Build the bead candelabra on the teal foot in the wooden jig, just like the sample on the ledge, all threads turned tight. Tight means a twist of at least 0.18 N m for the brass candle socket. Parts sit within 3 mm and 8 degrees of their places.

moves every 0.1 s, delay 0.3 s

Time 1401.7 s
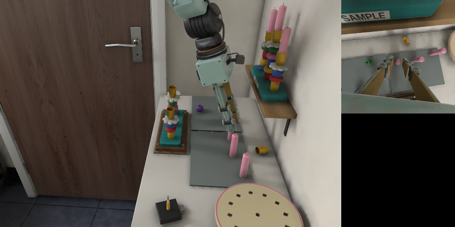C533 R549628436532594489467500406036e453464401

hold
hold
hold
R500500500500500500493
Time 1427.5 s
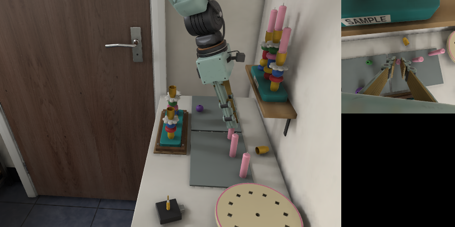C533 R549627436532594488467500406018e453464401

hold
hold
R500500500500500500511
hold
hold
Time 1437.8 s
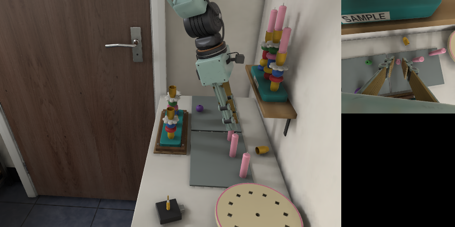C533 R549621436533594489467500406030e450459400

hold
hold
hold
hold
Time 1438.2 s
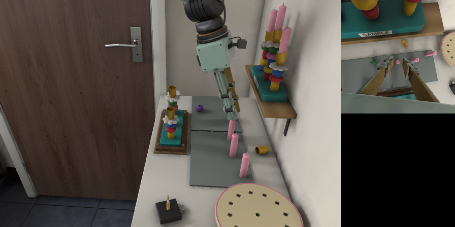C533 R549616436532594489467500406036e449456399

hold
R500516500
R500530500
R501533500
R500522499
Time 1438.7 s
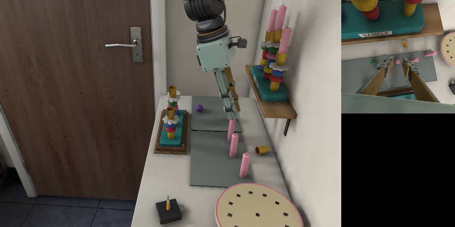C533 R549616436532594489467500406036e450458399

R500510500
hold
hold
R500499500500500500478
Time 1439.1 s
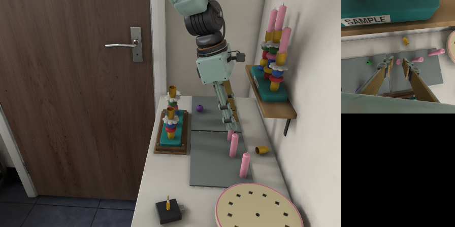C533 R549628436532594488467500406036e453464401

hold
hold
hold
hold
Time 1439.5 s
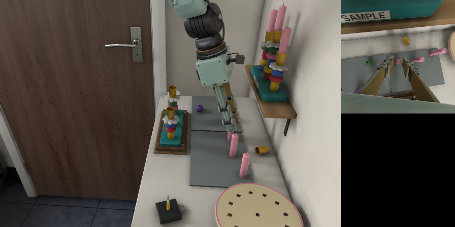C533 R550628436532594488467500406036e453464401

hold
hold
R500500500500500500493
R500500500500500500504
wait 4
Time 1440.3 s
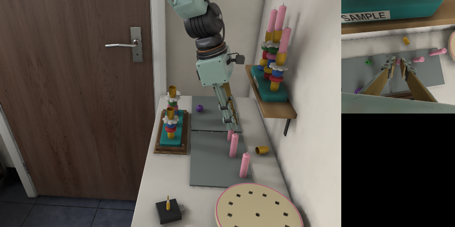C533 R550628436532594488467500406018e453464401

hold
R500491500
R500484500
R499490500
R500504500
R501512500
R501510500
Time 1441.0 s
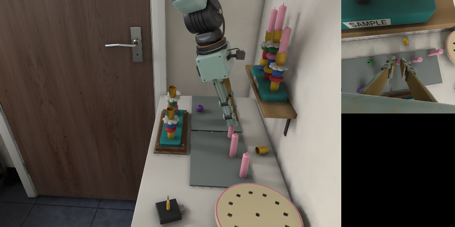C533 R549624436532594489467500406018e452461400

R500506500
R500502500
hold
hold
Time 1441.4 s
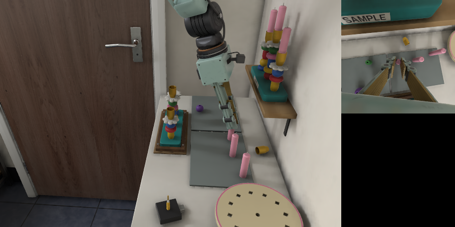C533 R550628436532594488467500406018e453464401

R500501500500500500511
R500500500
hold
hold
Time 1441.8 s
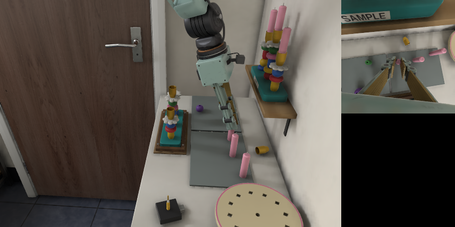C533 R550628436532594489467500406018e453464401

hold
hold
hold
R500483500
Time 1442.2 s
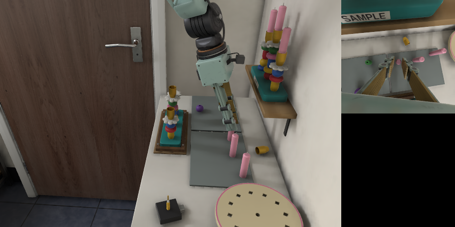C533 R550628436532594489467500406030e453464401

R499468500500500500506
R499467500
R500480501
R500493500
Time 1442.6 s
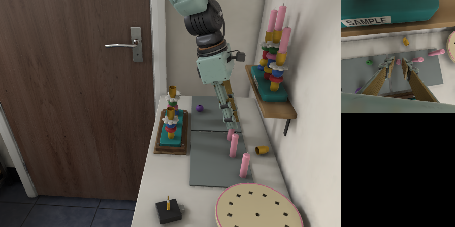C533 R549621436532594489467500406030e451460400

hold
hold
hold
hold
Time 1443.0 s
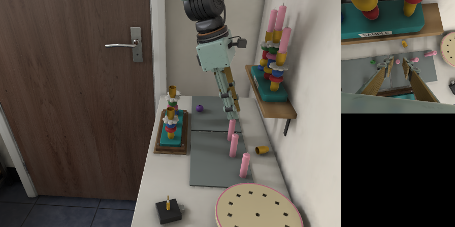C533 R549616436532594489467500406036e449456399

hold
R500515500
R500530500
R501533500
R500522499
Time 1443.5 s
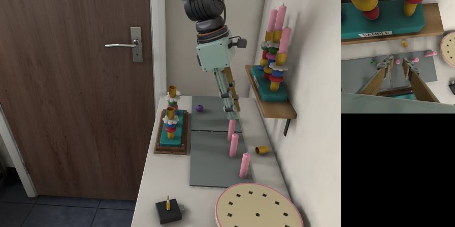C533 R549616436532594489467500406036e450458399

R500509500
hold
hold
R499500500500500500478
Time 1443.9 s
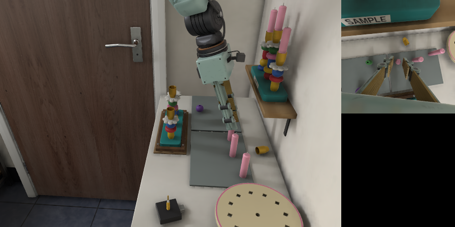C533 R550627436532594488467500406036e453464401

hold
hold
hold
hold
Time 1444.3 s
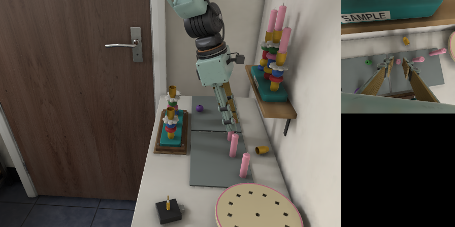C533 R549628436532594488467500406031e453464401

hold
R500500500500500500493
R500500500500500500504
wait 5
R500491500
R500484500
R500490500
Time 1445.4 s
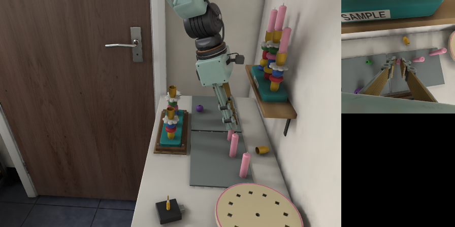C533 R549628436532594488467500406018e453464401

R500504501
R501512501500500500500
R500510500
hold
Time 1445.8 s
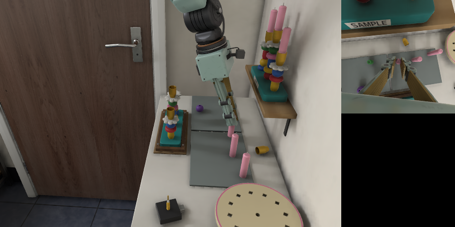C533 R549626436532594488467499406018e452462401

R500502500
hold
hold
R500501500500500500511
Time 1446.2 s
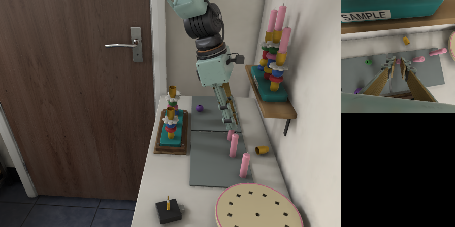C533 R549628436532594489467500406018e453464401

R500500500
hold
hold
hold
hold
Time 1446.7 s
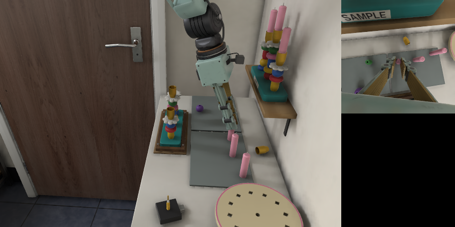C533 R549628436532594489467500406026e453464401

R500483500
R500468500500500500506
R499466499
R500480500
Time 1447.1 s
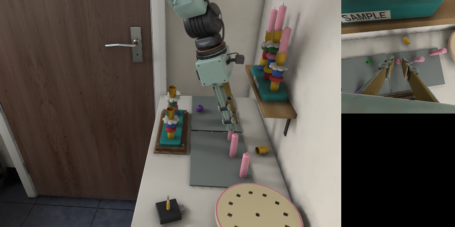C533 R550626436532594489467500406030e452462401

R500493500
hold
hold
hold
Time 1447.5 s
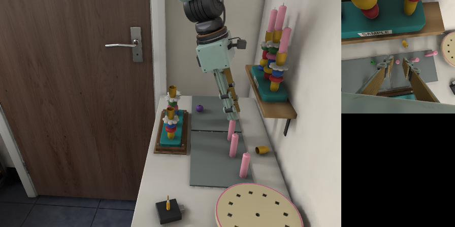C533 R549616436532594489467500406036e449456399

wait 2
R501515500
R501530500
R501533500
R500522500
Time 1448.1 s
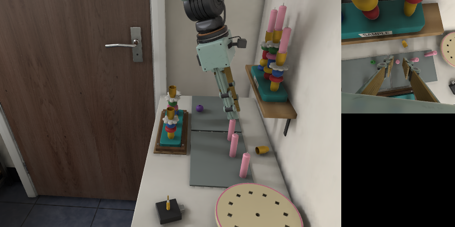C533 R549616436532594489467500406036e450458399

R500509500
R500505500
hold
R499500500500500500478
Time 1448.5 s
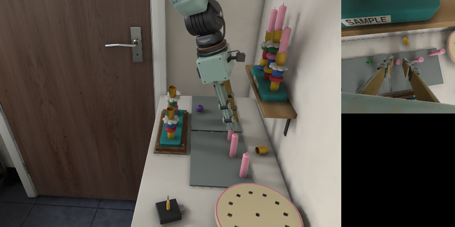C533 R550627436532594489467500406036e453464401

R500500500
hold
hold
hold
